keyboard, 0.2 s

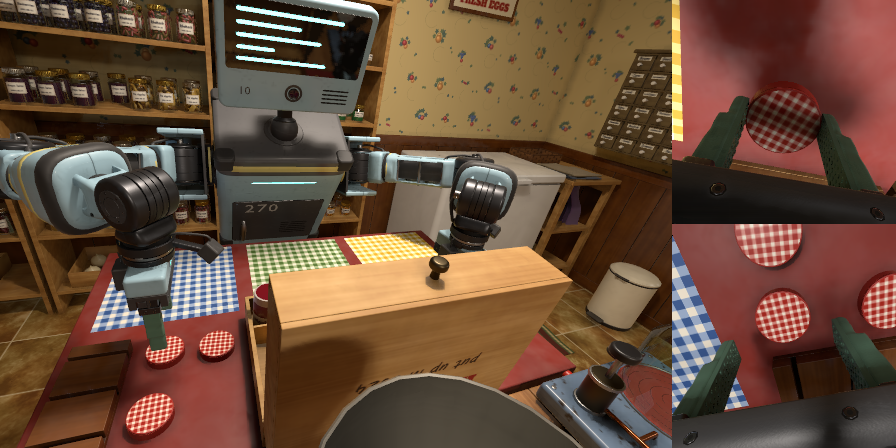R -231 391 381, 0 100 0, 33 0 -94, 76. L 280 403 536, -1 100 0, 34 0 -94, 56. Base. Camera 468, 5 45 89, 99 -11 0

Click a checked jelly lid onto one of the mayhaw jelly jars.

L> a15 r30 w1 x10
